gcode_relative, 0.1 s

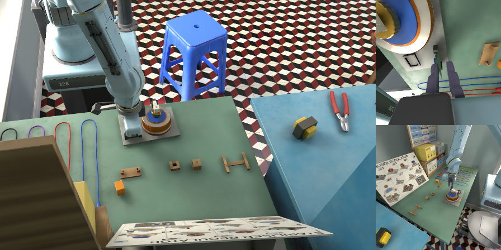R 417 157 61, 1 1 -100, 100 7 1, 15. Base. Camera 1067 154 875, -61 16 -78, 20 98 5

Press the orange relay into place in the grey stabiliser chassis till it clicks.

G91 G1 X-0.9 Y0.3 Z1.0
